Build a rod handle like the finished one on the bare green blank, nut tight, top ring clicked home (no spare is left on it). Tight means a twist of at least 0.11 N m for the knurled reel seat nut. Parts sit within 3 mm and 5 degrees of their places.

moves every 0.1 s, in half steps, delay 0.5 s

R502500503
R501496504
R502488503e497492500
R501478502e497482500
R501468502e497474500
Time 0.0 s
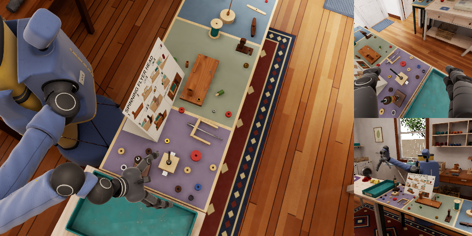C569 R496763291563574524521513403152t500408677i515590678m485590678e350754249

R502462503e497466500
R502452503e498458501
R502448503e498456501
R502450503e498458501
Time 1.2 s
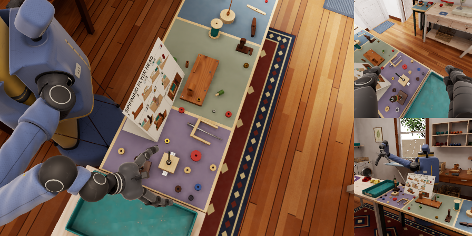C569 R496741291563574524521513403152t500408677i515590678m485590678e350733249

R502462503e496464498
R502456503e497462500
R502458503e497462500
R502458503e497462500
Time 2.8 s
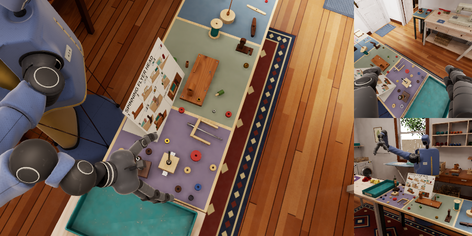C569 R496707291563574524521513403152t500408677i515590678m485590678e350698249

hold
hold
B500504497
B501511492
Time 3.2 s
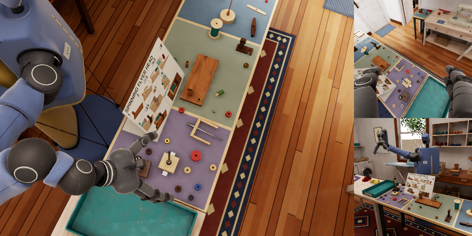C569 R496706291563574524521513403152t500408677i515590678m485590678e350697249

B502518487
B502524483
B501530478
B502536474
B503542470
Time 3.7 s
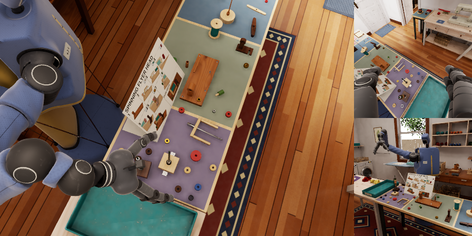C569 R495706290563574523520513403152t500408677i515590678m485590678e348697251

B504547466
B505552462
B505557458
B506561455
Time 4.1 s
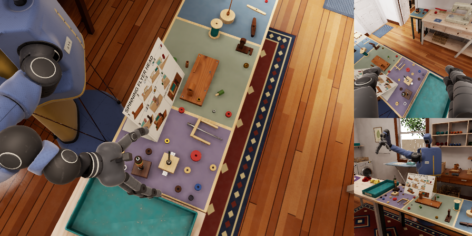C569 R483706297565574518513513402152t500408677i515590678m485590678e335697265

B507564453
B507567451
R502498503 B507569450
B508571448
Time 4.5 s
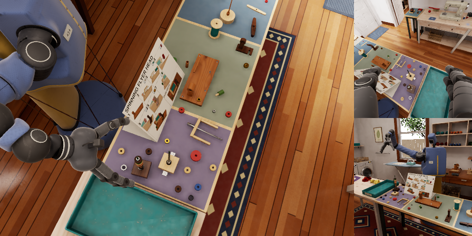C569 R467706304566574512503513401152t500408677i515590678m485590678e315697290

B508572448
B508573447
B508572448
B508571447
